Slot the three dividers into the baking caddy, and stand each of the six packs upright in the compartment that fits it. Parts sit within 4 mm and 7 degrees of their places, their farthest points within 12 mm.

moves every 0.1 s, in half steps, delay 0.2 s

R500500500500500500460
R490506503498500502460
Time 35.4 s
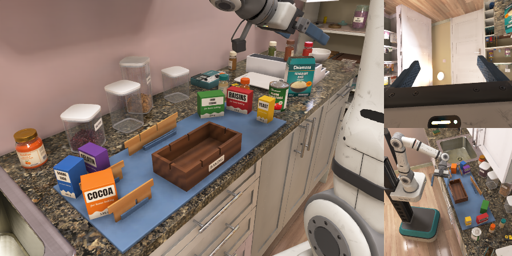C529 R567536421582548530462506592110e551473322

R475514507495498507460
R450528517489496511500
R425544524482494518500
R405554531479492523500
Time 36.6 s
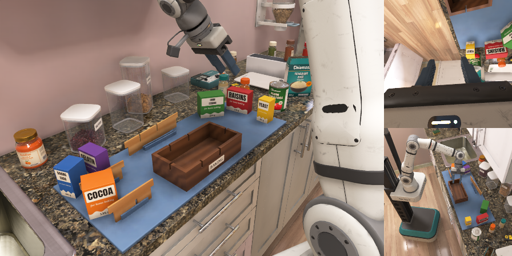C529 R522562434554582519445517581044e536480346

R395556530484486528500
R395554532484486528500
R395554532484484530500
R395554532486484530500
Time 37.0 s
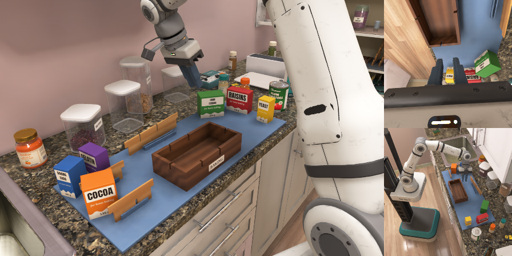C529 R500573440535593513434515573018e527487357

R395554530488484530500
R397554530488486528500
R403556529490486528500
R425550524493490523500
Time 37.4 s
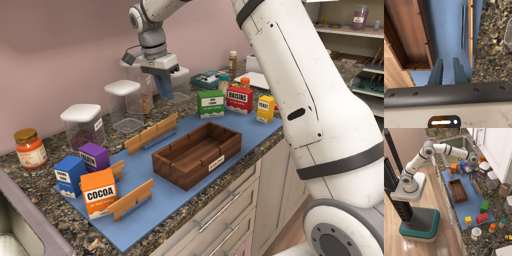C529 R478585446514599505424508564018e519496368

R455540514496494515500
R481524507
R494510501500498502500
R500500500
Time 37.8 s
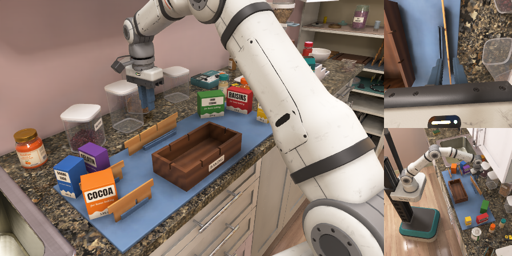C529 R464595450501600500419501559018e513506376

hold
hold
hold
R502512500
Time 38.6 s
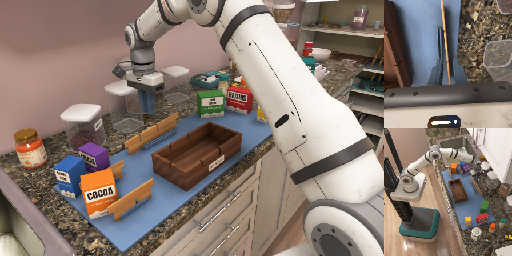C529 R464599451500600500419501559018e512508377

R504562499
R502548500
R502532500500500500482
R502518500
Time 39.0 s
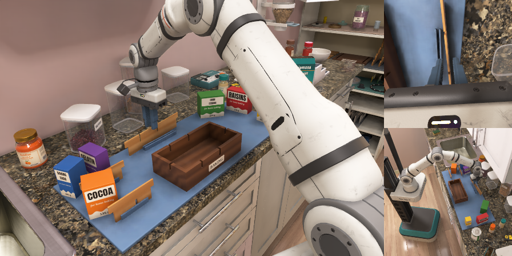C529 R465612451500600499420501559018e511512381

R500508500
hold
hold
hold
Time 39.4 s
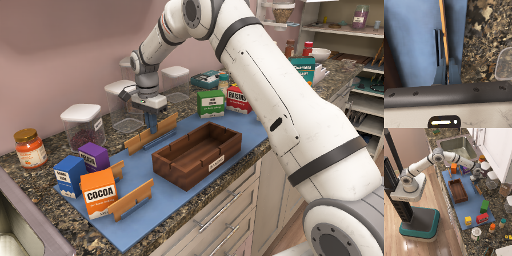C529 R465616451500600499420501559004e510514382

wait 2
R502484500
R504468497
R516454486502502502500
R534450469505502505500
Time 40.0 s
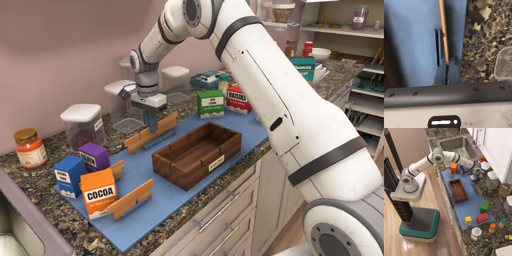C529 R465614451500600499420501559003e510513382

R554450452509504507500
R571454440509504509500
R578460435511506509500
R580464433511506509500
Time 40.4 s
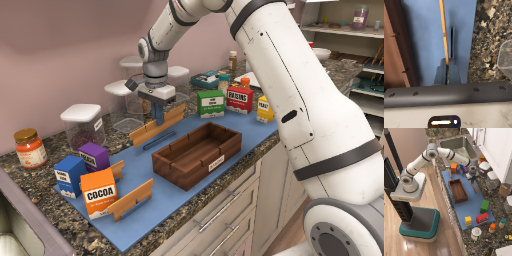C529 R474604443496600503421495561003e517502374

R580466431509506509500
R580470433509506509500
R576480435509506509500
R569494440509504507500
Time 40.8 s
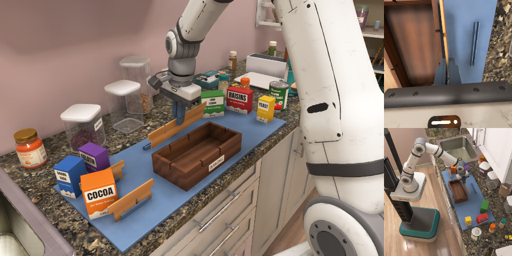C529 R491596429489599512424484564003e531486357

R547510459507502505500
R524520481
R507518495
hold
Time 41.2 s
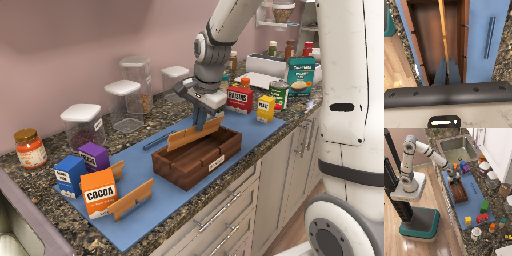C529 R503596419485597518427476564003e541478344

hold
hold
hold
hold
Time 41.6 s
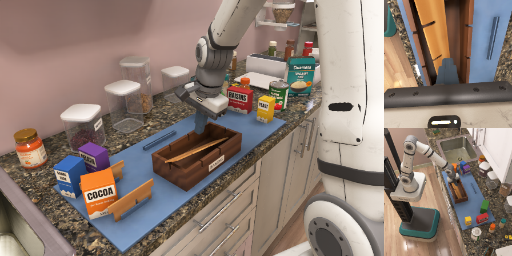C529 R503597419485597518427477564000e541479344

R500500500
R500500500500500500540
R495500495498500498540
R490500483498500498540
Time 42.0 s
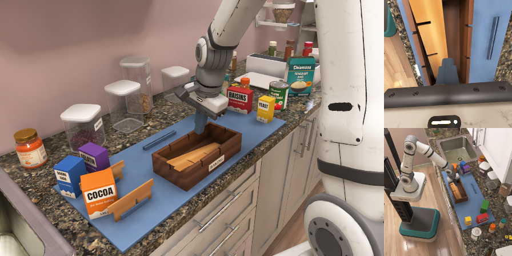C529 R503598419485597518427477564000e541479344

R479504466493500495540
R467506448491500491540
R457508437489500489540
R455508431487502490533
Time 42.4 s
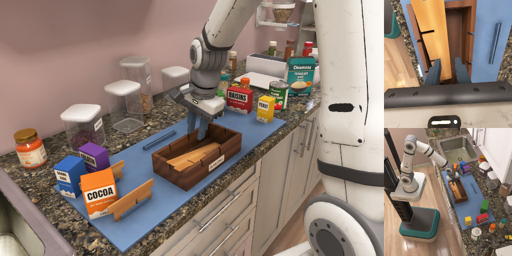C529 R500598414488598514426481565031e540478343

R455508431485502490500
R455508431485500490500
R462516441487500492500
R472530455491500493500
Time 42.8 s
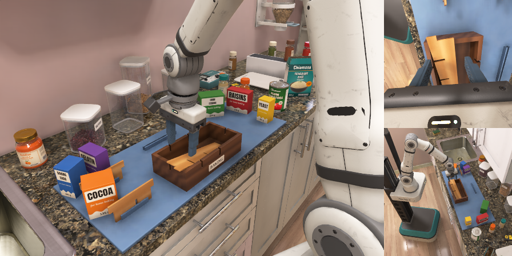C529 R491600400496600505426493567067e535478341

R485536476
R493534491498500498500
R500522498
hold
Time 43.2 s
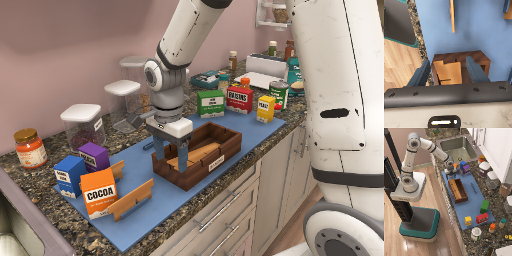C529 R486606392500600500426500567068e529480342

hold
hold
hold
R495500505
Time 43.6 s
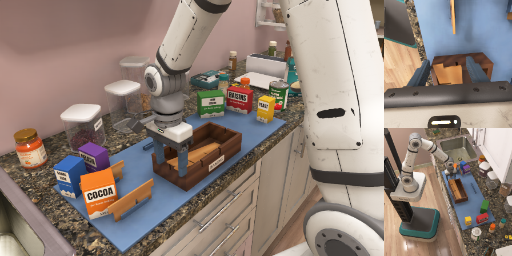C529 R486608392500600500426500567068e528481344

R489498510
R484498516
R482498518
R484500518
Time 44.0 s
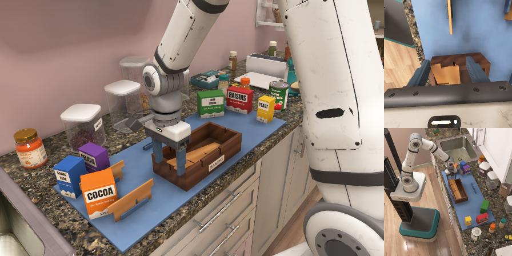C529 R484608393500600500426501567068e527481344

R486500516
R489498511
R495496507
R503488506
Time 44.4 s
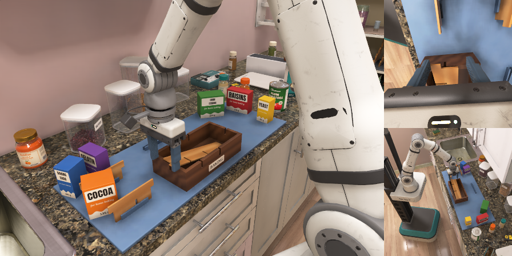C529 R481608397500600500426501567068e525483347

R511482511498500502500
R527486523491502509500
R541494533484502514500
R546500540482502517500
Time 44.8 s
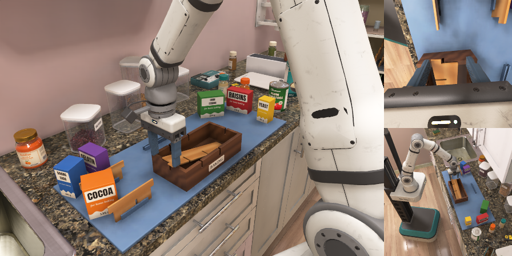C529 R482605398499600498426500567068e526483347

R543500539482504517500
R536500531484504514500
R527498523489502511500
R515500510
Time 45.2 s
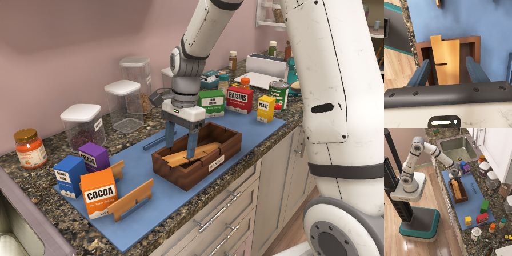C529 R491605406487598485428501569068e531484353

R504500501498500502500
R500500500
hold
R500502500500500498494
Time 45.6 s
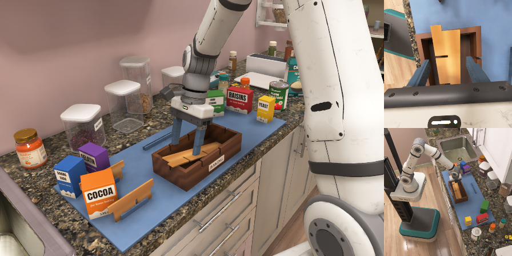C529 R494605408483597482428500569068e534485357

R504512501
R507524507499502496500
R507532507
R502532502
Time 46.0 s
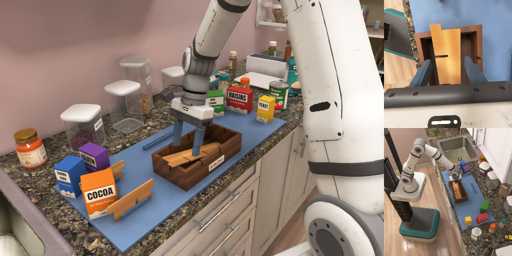C529 R494606409484597482428501569062e533485358

R500520498
hold
hold
R500498500500500500484
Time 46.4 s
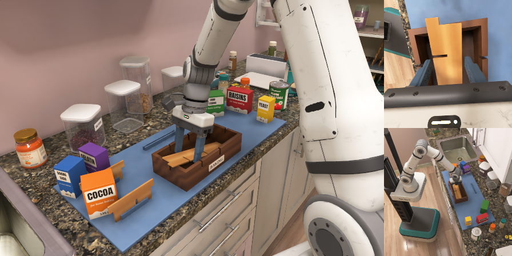C529 R495612409485597481429502570062e532488361

hold
hold
hold
hold
hold
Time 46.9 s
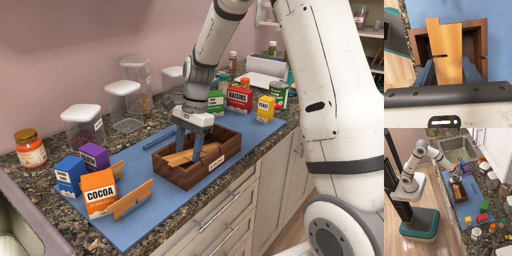C529 R495612409485597481429502570053e532488361

R500500500500500500492
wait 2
R500484500
R498468502
R483450510504500497500
R462442521507498495500
R440442534509496491500
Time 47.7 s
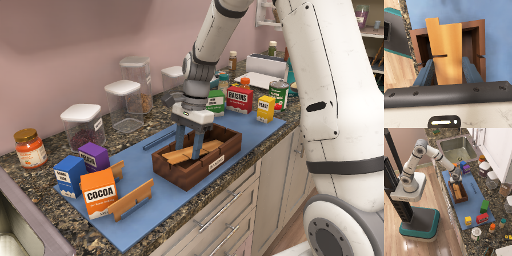C529 R495608410485597481429502570053e532487360

R425450544513496488500
R416468552515498488500
R412492552517498488500
R423528546515498490500
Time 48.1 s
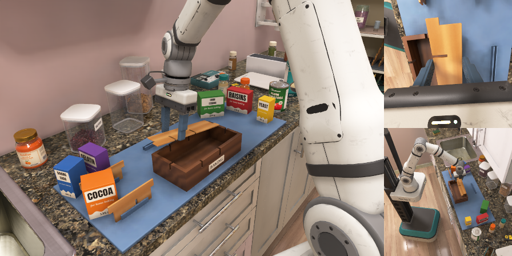C529 R484597416491599488427502569053e528486357

R438562536511498492500
R461588523507498495500
R480594515
R493576505
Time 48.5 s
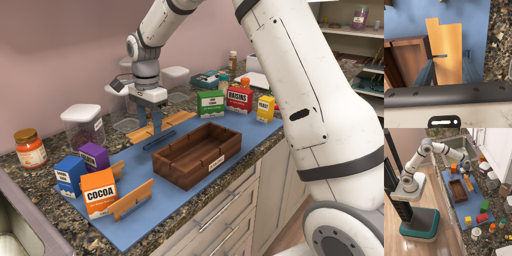C529 R468602426499600497426501568053e516495364

R498548500502500500500
R500522500
hold
hold
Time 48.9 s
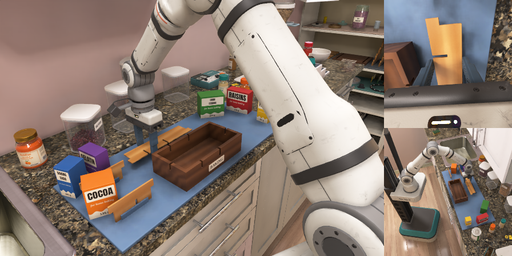C529 R465617428500600499426501567053e510502370

hold
hold
hold
R502506498
R500512498
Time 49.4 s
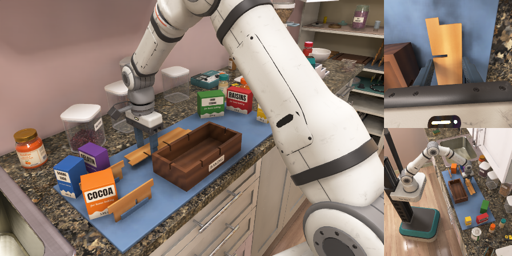C529 R465618428501600500426501567053e510502370

R500518498
R500520498
R502520498
R500516500
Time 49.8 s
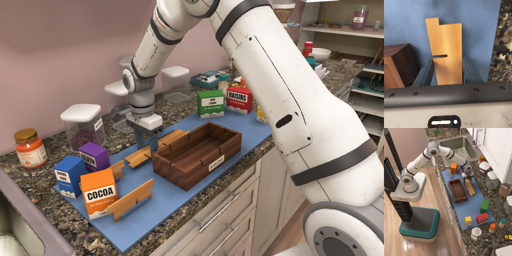C529 R465620428501600500426501567053e510503370

R500508500
hold
hold
R500500500500500500510
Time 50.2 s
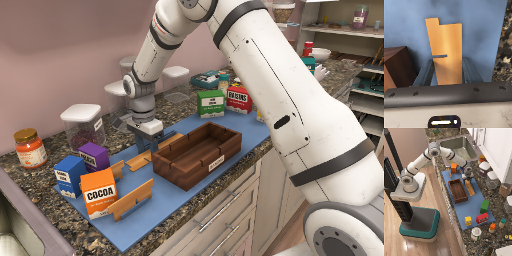C529 R465624427501600500426501567053e509505372

R500500500500500500507
hold
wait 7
R500486500
R502468500
